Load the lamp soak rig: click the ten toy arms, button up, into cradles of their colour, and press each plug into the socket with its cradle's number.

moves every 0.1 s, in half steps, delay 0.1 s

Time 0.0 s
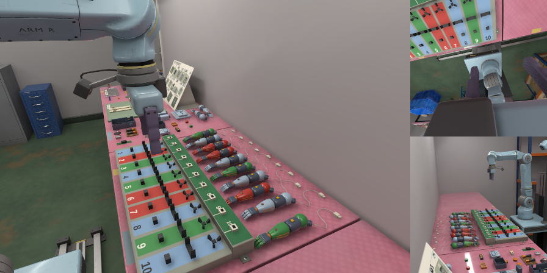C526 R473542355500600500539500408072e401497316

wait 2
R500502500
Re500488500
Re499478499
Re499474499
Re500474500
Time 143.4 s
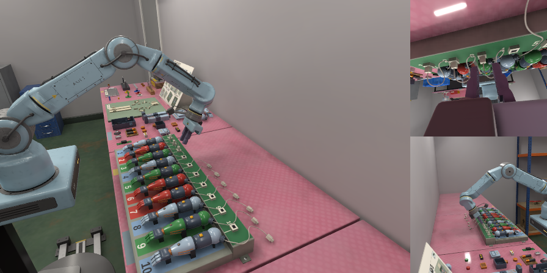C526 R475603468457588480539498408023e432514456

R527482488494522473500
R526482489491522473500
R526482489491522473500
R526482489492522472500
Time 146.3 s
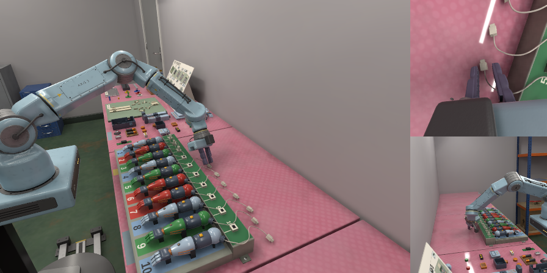C526 R502622452527582450439474425023e422532482

R499506499
hold
hold
R500500500500500500477
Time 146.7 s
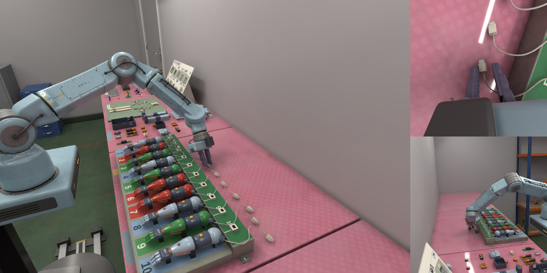C526 R502623452527582449439473425023e422532482

hold
hold
hold
hold
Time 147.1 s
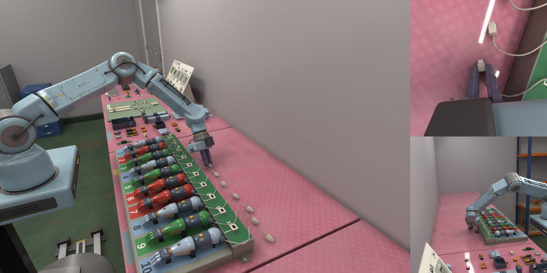C526 R502623452527582449439473425011e422532482

hold
hold
hold
R503482503
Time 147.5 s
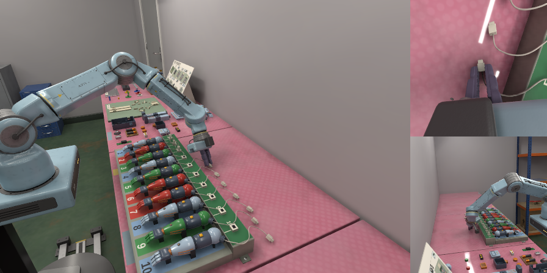C526 R502623452527582449439473425011e422532482

R504466507503498503500
R500464508504492513500
R496470507507488521500
R491476505508484528500
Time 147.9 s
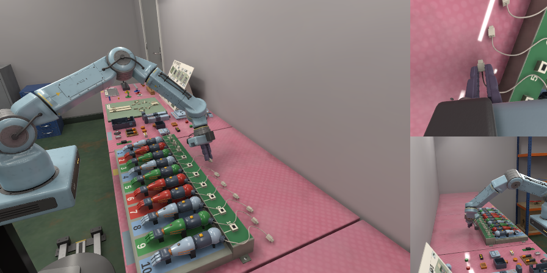C526 R502617454523585452444471422011e422528480

R489482503509482530500
R489484503509482530500
R489484503509482530500
R489482503509482530500
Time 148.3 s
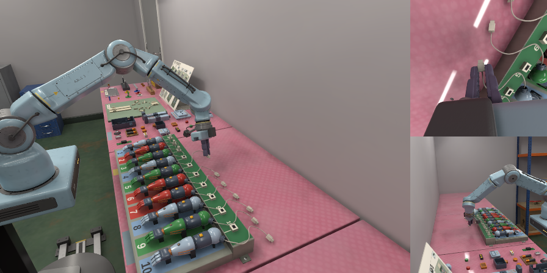C526 R500613454509591460462467414011e427521470

R487484501511482529500
R487484501511482529500
R487484501509482530500
R486486502509482530500
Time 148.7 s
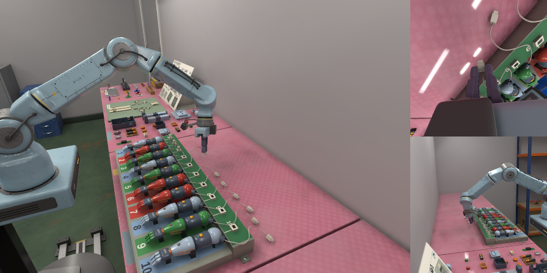C526 R497609455494595468482467407010e431518462

R483490500509482530500
R482494498508482528500
R480498497508482528500
R479500498509482530500
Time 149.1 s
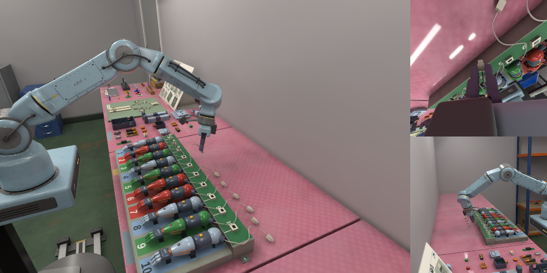C526 R493607455477593473502472404010e434519456

R479498498509482530500
R479498498509482530500
R477500497509482530500
R479500495509482530500
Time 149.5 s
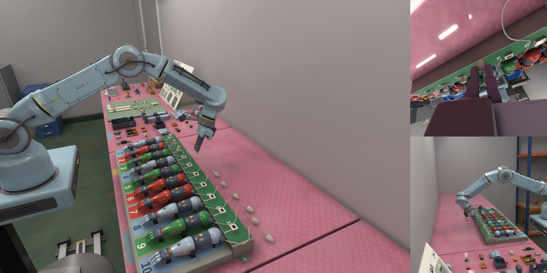C526 R488607455460588475521482404010e438522452

R479498495509482530500
R480498497508482528500
R483498497506484524500
R486498497505488520500
